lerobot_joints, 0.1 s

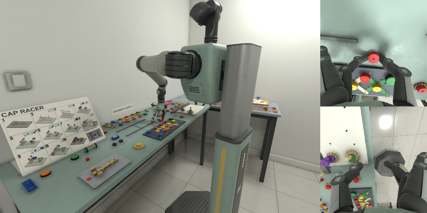R joints 114 90 -121 125 -84 -4 -67, 348 -445 112, 1 0 -100, -98 -20 -1, 51, tips 0 -35 145, 23 100 131, 0 33 147, -23 102 129. L joints 94 -10 -123 76 -60 12 -80, 492 -79 18, -1 3 -100, 21 -98 -3, 24, tips 0 22 145, 23 -102 130, 0 -20 146, -23 -99 132. Torso joints 745. Base. Camera -343 751 460, 69 -67 -27, -70 -71 -1
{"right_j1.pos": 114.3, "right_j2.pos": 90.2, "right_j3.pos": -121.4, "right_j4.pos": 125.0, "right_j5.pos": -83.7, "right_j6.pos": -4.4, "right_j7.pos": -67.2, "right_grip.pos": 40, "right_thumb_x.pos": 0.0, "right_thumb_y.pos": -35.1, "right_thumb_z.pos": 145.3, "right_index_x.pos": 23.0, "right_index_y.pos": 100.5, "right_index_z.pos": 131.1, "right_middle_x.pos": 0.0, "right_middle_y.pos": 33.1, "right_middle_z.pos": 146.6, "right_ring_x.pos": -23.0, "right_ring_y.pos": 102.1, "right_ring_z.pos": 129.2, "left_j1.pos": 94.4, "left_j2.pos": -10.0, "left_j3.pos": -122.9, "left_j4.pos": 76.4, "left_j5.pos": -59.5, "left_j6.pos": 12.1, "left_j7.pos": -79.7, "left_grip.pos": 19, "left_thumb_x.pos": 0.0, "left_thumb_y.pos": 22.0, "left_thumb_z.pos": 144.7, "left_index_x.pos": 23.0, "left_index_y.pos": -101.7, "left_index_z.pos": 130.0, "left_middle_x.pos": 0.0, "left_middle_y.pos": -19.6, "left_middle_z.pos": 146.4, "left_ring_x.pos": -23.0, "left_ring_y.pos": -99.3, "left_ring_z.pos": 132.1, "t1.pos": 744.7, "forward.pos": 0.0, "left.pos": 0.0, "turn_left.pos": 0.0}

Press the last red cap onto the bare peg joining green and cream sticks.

{"right_j1.pos": 114.3, "right_j2.pos": 90.2, "right_j3.pos": -121.4, "right_j4.pos": 125.0, "right_j5.pos": -83.7, "right_j6.pos": -4.4, "right_j7.pos": -67.2, "right_grip.pos": 41, "right_thumb_x.pos": 0.0, "right_thumb_y.pos": -35.2, "right_thumb_z.pos": 144.6, "right_index_x.pos": 23.0, "right_index_y.pos": 102.8, "right_index_z.pos": 128.9, "right_middle_x.pos": 0.0, "right_middle_y.pos": 33.1, "right_middle_z.pos": 146.3, "right_ring_x.pos": -23.0, "right_ring_y.pos": 101.6, "right_ring_z.pos": 129.8, "left_j1.pos": 94.8, "left_j2.pos": -9.8, "left_j3.pos": -122.6, "left_j4.pos": 76.8, "left_j5.pos": -59.8, "left_j6.pos": 12.2, "left_j7.pos": -79.5, "left_grip.pos": 6, "left_thumb_x.pos": 0.0, "left_thumb_y.pos": -11.5, "left_thumb_z.pos": 126.1, "left_index_x.pos": 23.0, "left_index_y.pos": -95.4, "left_index_z.pos": 135.2, "left_middle_x.pos": 0.0, "left_middle_y.pos": 26.8, "left_middle_z.pos": 114.4, "left_ring_x.pos": -23.0, "left_ring_y.pos": -93.6, "left_ring_z.pos": 136.8, "t1.pos": 744.7, "forward.pos": 0.0, "left.pos": -0.2, "turn_left.pos": 0.0}
